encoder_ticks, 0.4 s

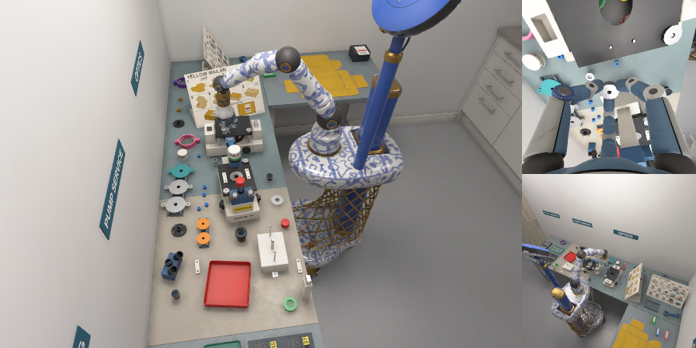R joints 3 30 -20 99 11 54 -163, 511 -143 1013, 0 -1 -100, -72 70 0, 20, tips 0 -17 146, 16 9 145, -16 9 146. Torso joints 592. Base. Camera 515 1119 2093, -9 -66 -75, -99 14 0
2081,2386,1826,3171,2178,2658,198,20,0,-17,146,16,9,145,-16,9,146,592,0,0,2048

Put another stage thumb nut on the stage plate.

2081,2386,1826,3171,2178,2658,198,5,0,5,135,-11,-6,127,12,-6,127,592,-37,-47,2046
